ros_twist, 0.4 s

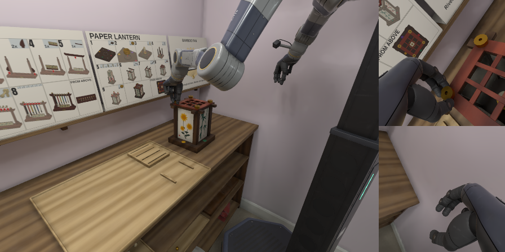R 303 -198 328, 0 0 -100, 83 -56 0, 34, tips 15 23 125, 24 71 126, 6 71 125, -10 40 67, -21 39 60. L 522 274 230, 0 0 -100, -100 10 0, 14, tips 19 -31 124, 23 -64 126, 6 -55 124, -10 -43 56, -22 -42 51. Base. Camera -256 693 498, 76 -49 -41, -53 -85 3

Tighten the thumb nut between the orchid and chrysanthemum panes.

right_twist: {linear: {x: 0.000, y: 0.001, z: 0.000}, angular: {x: 0.00, y: 0.00, z: 0.00}}
right_gripper: {position: 0.034}
right_thumb: {thumb_x: 0.000, thumb_y: 0.000, thumb_z: 0.000}
right_index: {index_x: 0.000, index_y: 0.000, index_z: 0.000}
right_middle: {middle_x: 0.000, middle_y: 0.000, middle_z: 0.000}
right_ring: {ring_x: 0.000, ring_y: 0.000, ring_z: 0.000}
right_little: {little_x: 0.000, little_y: 0.000, little_z: 0.000}
left_twist: {linear: {x: -0.001, y: -0.005, z: -0.002}, angular: {x: 0.00, y: 0.02, z: 0.45}}
left_gripper: {position: 0.019}
left_thumb: {thumb_x: 0.013, thumb_y: 0.071, thumb_z: 0.025}
left_index: {index_x: 0.005, index_y: -0.056, index_z: 0.018}
left_middle: {middle_x: 0.000, middle_y: -0.019, middle_z: 0.006}
left_ring: {ring_x: 0.000, ring_y: 0.000, ring_z: 0.000}
left_little: {little_x: 0.000, little_y: 0.000, little_z: 0.000}
cmd_vel: {linear: {x: 0.000, y: 0.000}, angular: {z: 0.000}}
